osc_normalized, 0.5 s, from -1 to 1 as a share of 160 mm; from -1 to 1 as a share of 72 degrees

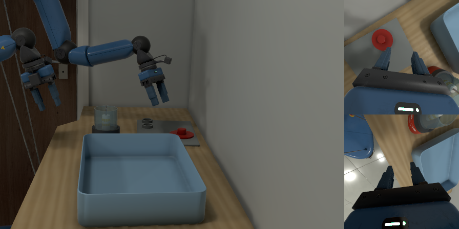R 348 -117 184, 32 12 -94, 90 27 34, 46. L 617 214 159, 43 -10 -90, -26 -96 -2, 56. Base. Camera 1175 -1358 561, -30 92 -26, 95 32 5

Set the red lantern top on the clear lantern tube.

[0.000, 0.000, 0.000, 0.000, 0.000, 0.000, 0.02, 0.388, 0.421, -0.243, -0.022, -0.038, 0.112, -0.19, 0.000, 0.000, 0.000]
